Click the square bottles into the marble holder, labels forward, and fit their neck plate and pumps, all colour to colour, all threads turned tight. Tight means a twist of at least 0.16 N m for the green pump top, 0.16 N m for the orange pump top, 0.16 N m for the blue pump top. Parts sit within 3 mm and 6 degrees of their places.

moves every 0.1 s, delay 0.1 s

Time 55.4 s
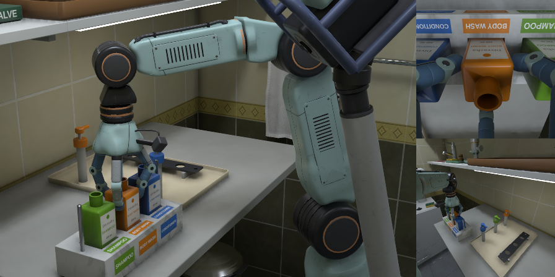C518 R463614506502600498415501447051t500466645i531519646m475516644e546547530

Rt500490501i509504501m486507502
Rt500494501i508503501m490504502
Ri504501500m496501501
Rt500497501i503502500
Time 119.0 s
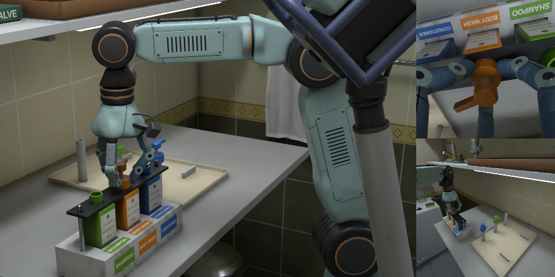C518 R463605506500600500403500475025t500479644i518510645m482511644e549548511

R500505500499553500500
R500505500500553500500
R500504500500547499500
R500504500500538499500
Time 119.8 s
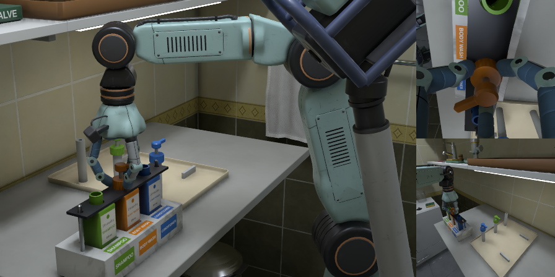C518 R463605506500600500438500578025t500479644i518510645m482511644e550548511

R500504500500519500500
R500504500500536500500
R500504500500527499500
R499504500500510499500
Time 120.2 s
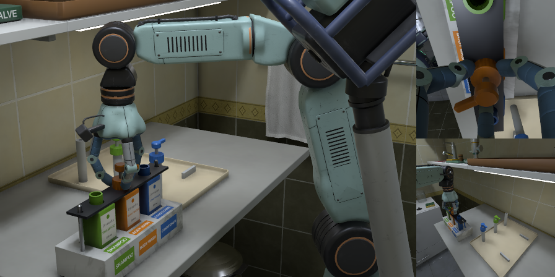C518 R463605506500600500460500592025t500479644i518510645m483511644e550548511

hold
hold
R500504500500523500500t500525486i467481475m530480477
R500504500500542500500
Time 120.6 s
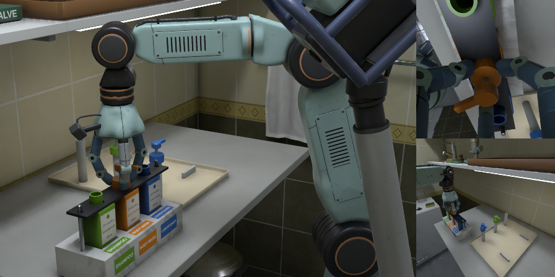C518 R463605506501600500468501595025t500479644i518510645m483511644e549548511

R499504500500531500500
R499504500500512499500i465484475m528478478
Ri465487476m527476478
hold
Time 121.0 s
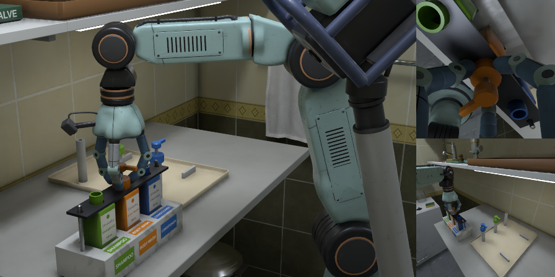C518 R463605506501600500508500600025t500479644i520506645m485514644e549548511

R500504500i464488476m526475478
hold
Ri463489476m525474478
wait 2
Ri463490476m525473478
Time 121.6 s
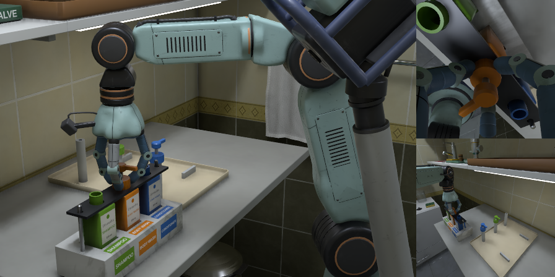C518 R463605506501600500508500600025t500479644i520507645m484513644e549548511

hold
hold
R500504500500513500500
R500504500500523500500i463491476m525472478
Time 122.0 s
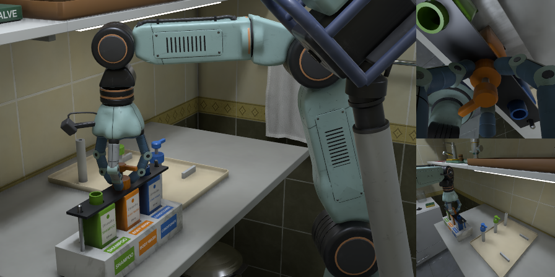C518 R463605506501600500508500600025t500479644i519507645m484513644e549548511

R500504500500517500500
R500504500500507499500
Ri462493476m524470477
hold
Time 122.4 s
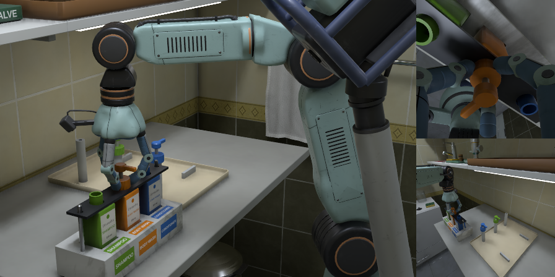C518 R463605506500600500529500596025t500479644i520506644m485513644e549548511

Rt501520490i469492482m522477483
Rt500507497i489498496m507492496
Rt500499500i501500500m499500500
Rt500497500i502502500m497501500
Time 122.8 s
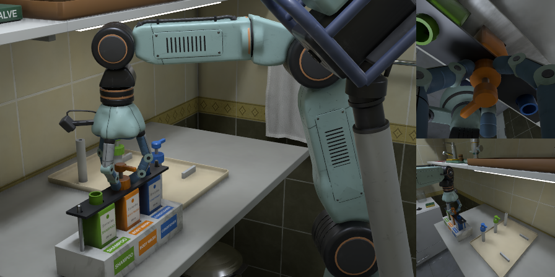C518 R463605506501600500529500596026t500479645i520506645m485514644e549548511

hold
hold
R500500500
R500491500500500500500
